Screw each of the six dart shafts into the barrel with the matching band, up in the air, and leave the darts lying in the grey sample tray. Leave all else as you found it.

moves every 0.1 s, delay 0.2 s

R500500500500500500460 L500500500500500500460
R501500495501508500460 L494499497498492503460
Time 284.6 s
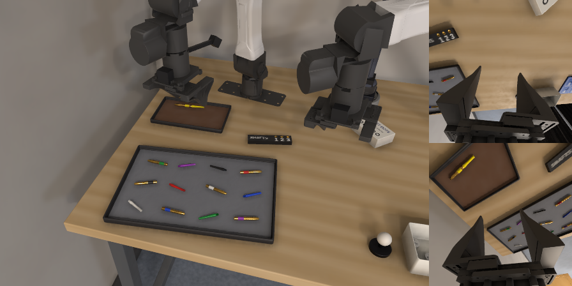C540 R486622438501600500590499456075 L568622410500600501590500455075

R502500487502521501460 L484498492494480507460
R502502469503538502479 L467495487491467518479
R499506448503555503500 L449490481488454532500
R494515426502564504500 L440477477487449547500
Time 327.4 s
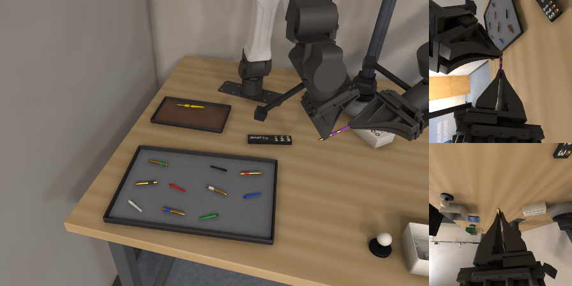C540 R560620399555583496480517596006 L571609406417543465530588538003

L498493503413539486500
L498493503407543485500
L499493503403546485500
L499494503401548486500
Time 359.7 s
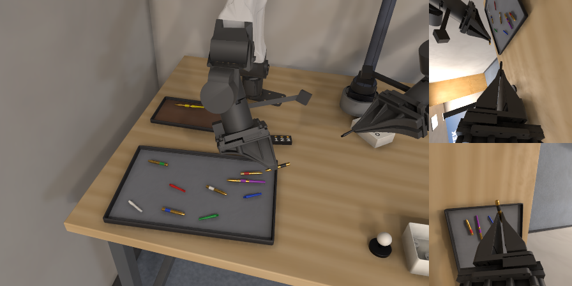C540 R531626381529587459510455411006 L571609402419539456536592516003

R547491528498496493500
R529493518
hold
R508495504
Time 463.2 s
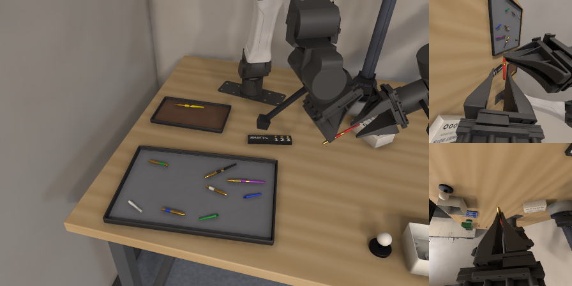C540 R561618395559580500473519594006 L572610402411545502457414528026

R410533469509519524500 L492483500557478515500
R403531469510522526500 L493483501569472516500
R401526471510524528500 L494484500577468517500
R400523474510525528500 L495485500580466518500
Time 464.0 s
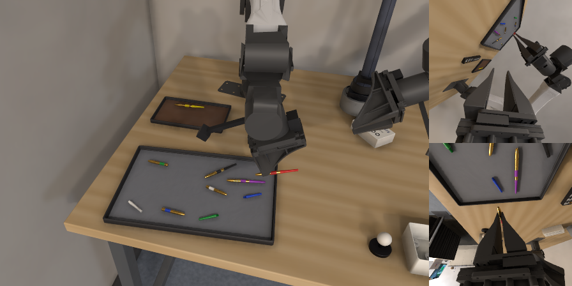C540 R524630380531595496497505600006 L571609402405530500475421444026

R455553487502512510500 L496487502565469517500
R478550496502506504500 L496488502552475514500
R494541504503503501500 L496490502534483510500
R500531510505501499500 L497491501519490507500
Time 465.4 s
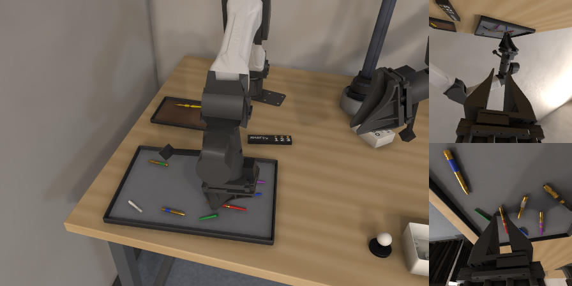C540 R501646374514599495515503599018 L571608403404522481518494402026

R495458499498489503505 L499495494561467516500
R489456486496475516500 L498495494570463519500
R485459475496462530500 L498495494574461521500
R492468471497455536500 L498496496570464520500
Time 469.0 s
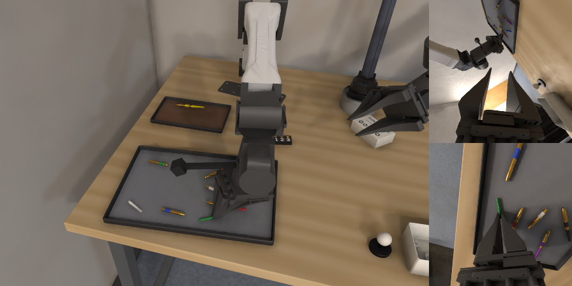C540 R501646366481598495465498594005 L570607402414529459544584467036

R529463533490562483500 L500499499550478515500
R537471540490574480500 L502503500538483510500
R544480543492579478500 L503508501524489504500
R549488542495581477500 L504509501
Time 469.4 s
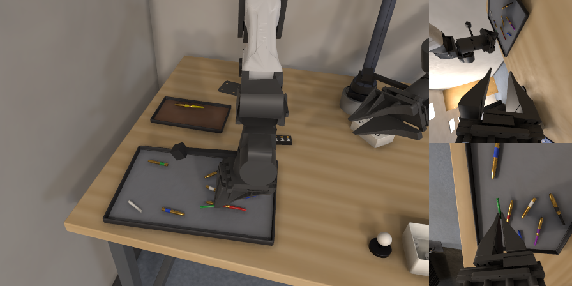C540 R503641370484599497480499598005 L570607403416534457537593501036

R553494541499580476500
R556495539503580476500
R559492536505579477500
R561488532507579477500
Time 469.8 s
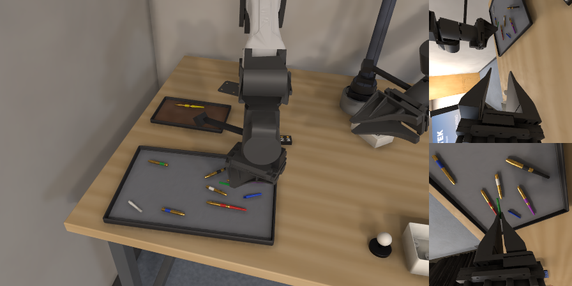C540 R512636380500600495547505588005 L570607402418539458529592527036

R563483528510578478500
R565479524512578478500
R565476519515577478500
R565475515518576478500
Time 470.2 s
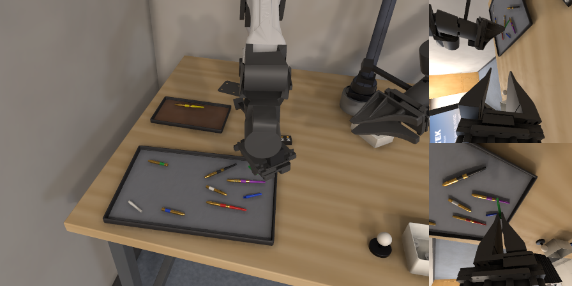C540 R524636390514599496589489544005 L570607402418539458529591528036

R565473511521576478500
R563470506524575478500
R561468502526574478500
R558466498529573478500
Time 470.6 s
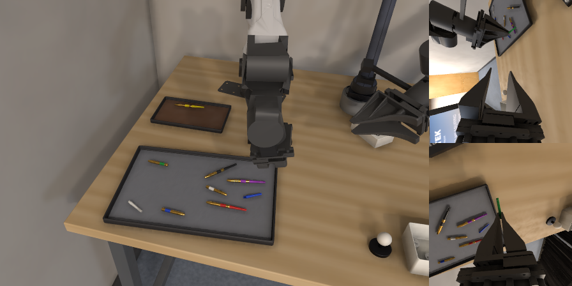C540 R536632395526596496596474491005 L570607402418539458529591528036

R555465496530570479500
R551467498530563480500
R547470500527554483500
R540476505519536487500
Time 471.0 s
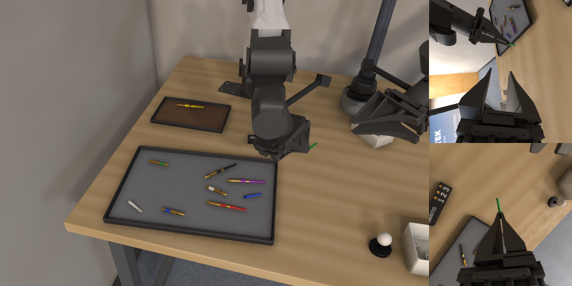C540 R551626397541591497563469429005 L570607402418539458529591528036

R532482509510520492500
R523486508504509495500
hold
hold
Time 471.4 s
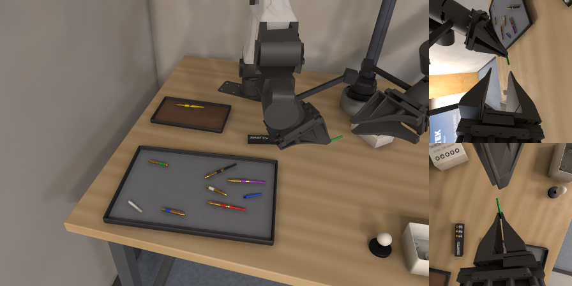C540 R562621398550587498528482406005 L570607402418539458529591528036

hold
hold
hold
hold
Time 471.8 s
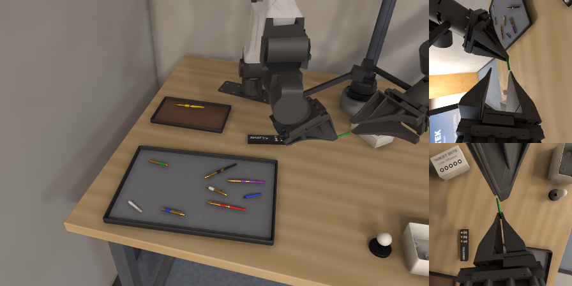C540 R564620399551586498525483405005 L570607402418539458529591528036

R507491502499500495500 L502506502496502496500
R511486502499500491500 L502505502492504495490
R514482503499499488500
R516479503500499486500
R515480504500499486500
R514481505
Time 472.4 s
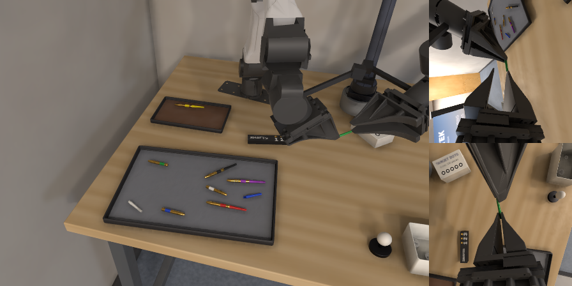C540 R565619399553585497525482405005 L570608403418539458531592524026

hold
L501502501498501498500
hold
L501502501499501499474
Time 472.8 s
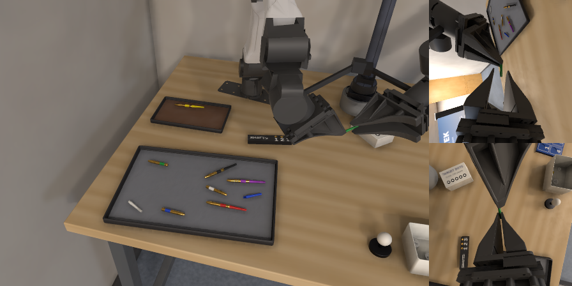C540 R568616399560580498524480405005 L571608403418539458533592522026

hold
L501502501499501499500
L501503501
hold
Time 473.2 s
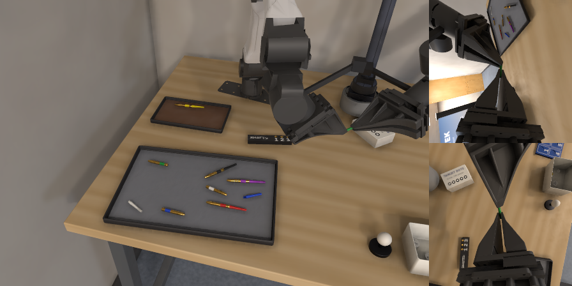C540 R568616399561579498523480405005 L571608403418539458533592521004

hold
R502494503500500498517
hold
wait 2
R495497503500499500500
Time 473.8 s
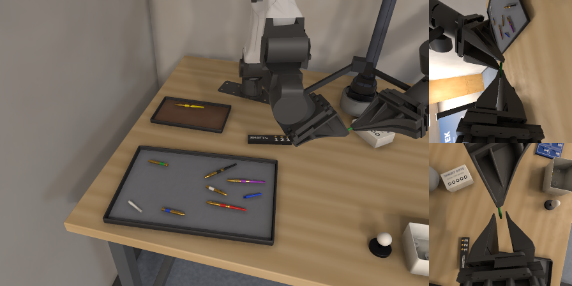C540 R568616399561579498523480405021 L571608403418539458533592521003

R482504502501498503500
R464509498502499508500
R442512492501501512500
R420515484501505517500
R405519481501508520500
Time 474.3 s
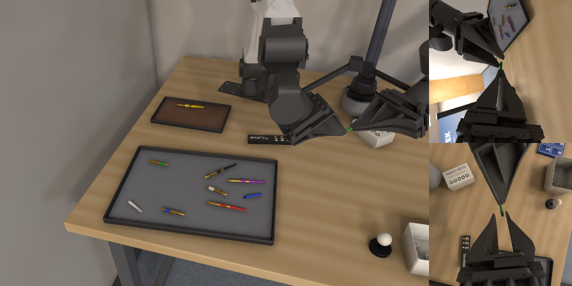C540 R565616400560580499524481405022 L571608403418539458533592521003

R397521484503510523500
R395521490504511524500
R395521496505511524500
R397520503507512523500
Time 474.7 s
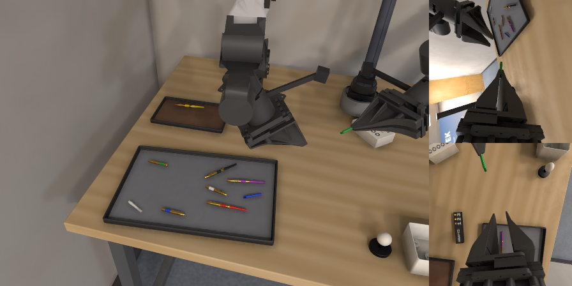C540 R546618394550586493518482403022 L571608403418539458533592521003

R398519509508512523500
R399520514509512522500
R399521520510512522500
R399522525510512522500
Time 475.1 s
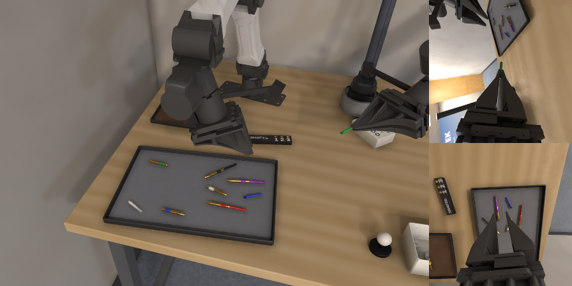C540 R519622392532594490508487401022 L571608403418539458533592521003

R398524528510512521500
R398526529509512521500
R404531530509512519500
R415537532508511516500
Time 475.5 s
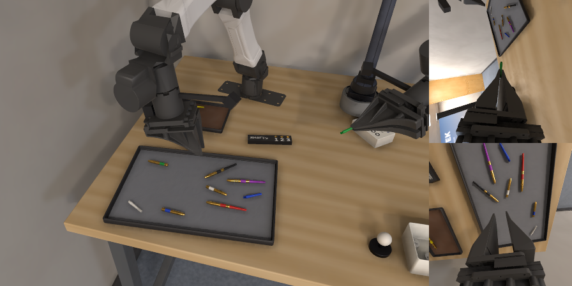C540 R491627397512599494494494400022 L571608403418539458533592521003

R436540530508509511500
R461538525507506505500
R482533519506504501500
hold
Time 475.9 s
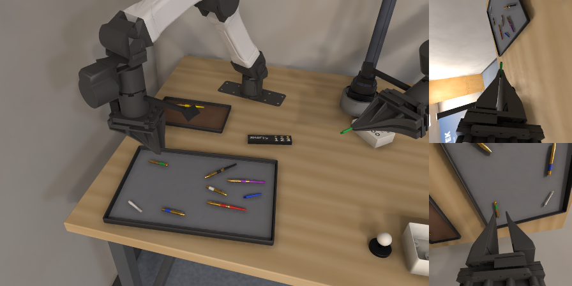C540 R469634405499600499483499401022 L571608403418539458533592521003

R500519507503500498500
hold
hold
hold
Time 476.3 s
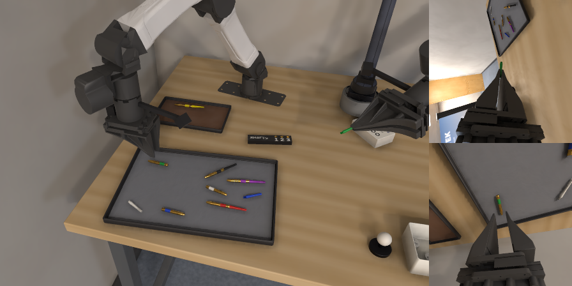C540 R467639409499600503480502402022 L571608403418539458533592521003

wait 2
R500508498499500500500
R499508494497500501500
R497514493495499502500
R496519494495499502500
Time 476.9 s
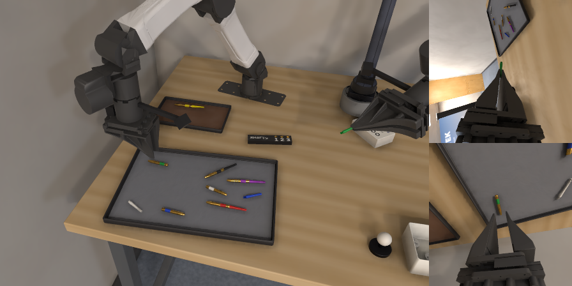C540 R466639408498600502480502402022 L571608403418539458533592521003

R497523497
R499523499
R501520502498499499500
R503515504499499499500
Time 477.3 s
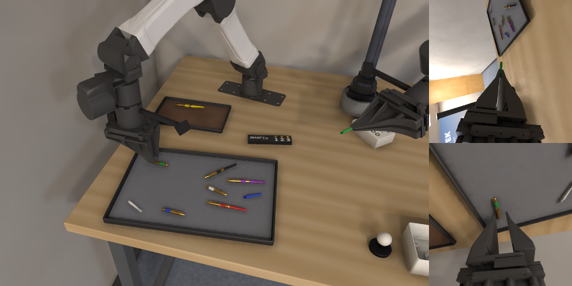C540 R466643408497600500480500402022 L571608403418539458533592521003

R503509504
hold
R502506503500499499500
hold
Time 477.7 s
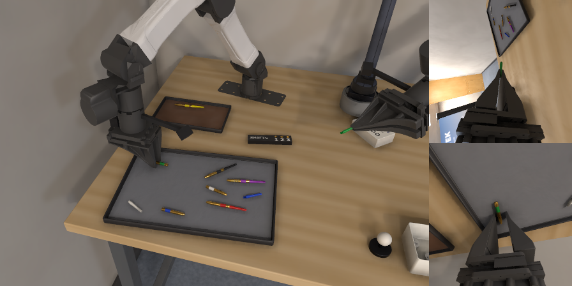C540 R466647408498600500480499402022 L571608403418539458533592521003

hold
R502506503500499499478
hold
hold
hold
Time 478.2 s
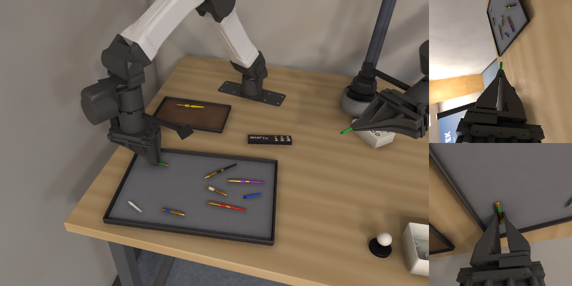C540 R467647409498600500481500402006 L571608403418539458533592521003

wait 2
R503494502500500499500
R506481503
R510467499499501498500
R517455491496501497500
R533450473489499496500
R550450454482497496500
